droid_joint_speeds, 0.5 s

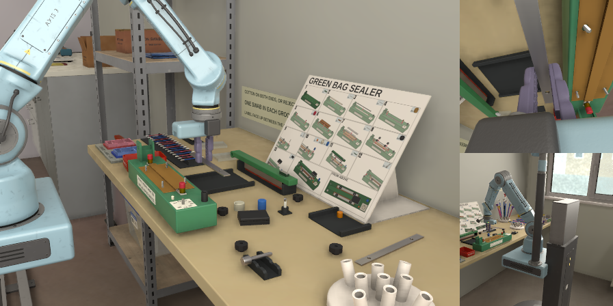R joints -19 32 -29 116 13 44 52, 507 -28 107, 0 -1 -100, -100 -1 0, 14. Torso joints 457. Base. Camera 79 -977 417, 44 85 -28, 89 -46 0

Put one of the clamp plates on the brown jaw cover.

[-0.32, -0.11, 0.01, 0.35, 0.16, -0.28, 0.29, 1.00, 0.000, 0.000, 0.000, 0.000]
